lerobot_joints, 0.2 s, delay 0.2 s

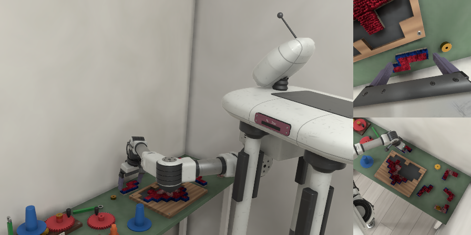R joints -88 90 95 99 96 74 152, 689 340 44, 20 6 -98, -28 96 0, 105. Torso joints 615. Base. Camera -638 884 814, 83 -48 -29, -49 -87 6
{"j1.pos": -88.3, "j2.pos": 90.5, "j3.pos": 95.1, "j4.pos": 99.0, "j5.pos": 95.9, "j6.pos": 74.2, "j7.pos": 151.7, "grip.pos": 95, "t1.pos": 614.9, "forward.pos": 0.0, "left.pos": 0.0, "turn_left.pos": 0.0}

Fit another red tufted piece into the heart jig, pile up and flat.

{"j1.pos": -88.1, "j2.pos": 88.8, "j3.pos": 97.2, "j4.pos": 98.5, "j5.pos": 97.9, "j6.pos": 72.5, "j7.pos": 151.6, "grip.pos": 95, "t1.pos": 615.0, "forward.pos": -0.2, "left.pos": 0.1, "turn_left.pos": 0.0}
